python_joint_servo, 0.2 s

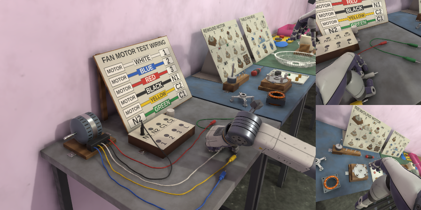R joints 101 15 -86 104 -116 93 -92, 520 43 1073, 0 0 -100, 100 0 0, 96, tips 15 -12 123, 21 106 124, 4 106 125, -13 107 122, -28 104 102. L joints -25 13 62 112 65 -79 -7, 284 509 801, 24 -44 -87, -87 -48 0, 13, tips 17 -27 107, 17 -67 108, 7 -43 74, -10 -40 66, -22 -39 60. Torso joints 680. Camera -381 954 1326, 86 -27 -43, -30 -95 0
right.servo_j([1.755, 0.253, -1.502, 1.820, -2.016, 1.629, -1.603])
right.gripper.move(0.096)
right.move_thumb(0.015, -0.012, 0.123)
right.move_index(0.021, 0.106, 0.124)
right.move_middle(0.004, 0.106, 0.125)
right.move_ring(-0.013, 0.107, 0.122)
right.move_little(-0.028, 0.104, 0.102)
left.servo_j([-0.432, 0.220, 1.075, 1.959, 1.140, -1.372, -0.122])
left.gripper.move(0.013)
left.move_thumb(0.017, -0.027, 0.107)
left.move_index(0.017, -0.067, 0.108)
left.move_middle(0.007, -0.043, 0.074)
left.move_ring(-0.010, -0.040, 0.066)
left.move_little(-0.022, -0.039, 0.060)
torso.move(0.680)

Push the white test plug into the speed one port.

right.servo_j([1.754, 0.253, -1.502, 1.818, -2.017, 1.629, -1.604])
left.servo_j([-0.430, 0.215, 1.070, 1.945, 1.137, -1.361, -0.137])
left.move_thumb(0.016, -0.026, 0.106)
left.move_middle(0.007, -0.044, 0.074)
left.move_ring(-0.010, -0.041, 0.066)
